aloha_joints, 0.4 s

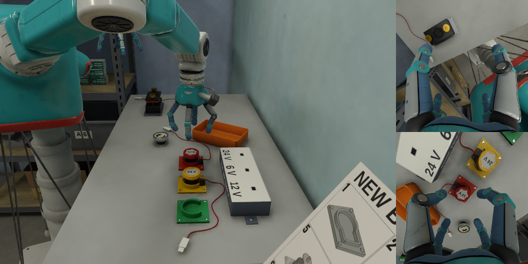R joints 103 84 -110 121 -80 66 80, 389 -345 113, 0 1 -100, -87 50 0, 74, tips 0 -44 123, 44 0 123, 0 43 123, -43 0 123. L joints 145 48 -109 127 -44 58 -8, 277 87 254, 0 0 -100, 0 -100 0, 126, tips 0 73 123, 73 0 123, 0 -73 123, -73 0 123. Torso joints 401. Base. Camera 145 -994 441, 34 83 -44, 93 -37 1
[2.534, 0.845, -1.903, 2.217, -0.770, 1.015, -0.145, 1.00, 0.000, 0.073, 0.123, 0.073, 0.000, 0.123, 0.000, -0.073, 0.123, -0.073, 0.000, 0.123, 1.800, 1.472, -1.915, 2.112, -1.396, 1.145, 1.403, 0.59, 0.000, -0.044, 0.123, 0.044, 0.000, 0.123, 0.000, 0.043, 0.123, -0.043, 0.000, 0.123, 0.401, 0.000, 0.000, 0.000]

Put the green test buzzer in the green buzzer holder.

[2.534, 0.845, -1.903, 2.218, -0.771, 1.015, -0.145, 1.00, 0.000, 0.073, 0.123, 0.073, 0.000, 0.123, 0.000, -0.073, 0.123, -0.073, 0.000, 0.123, 1.808, 1.477, -1.908, 2.113, -1.385, 1.159, 1.400, 0.59, 0.000, -0.044, 0.123, 0.044, 0.000, 0.123, 0.000, 0.045, 0.123, -0.043, 0.000, 0.123, 0.401, 0.000, 0.000, 0.000]
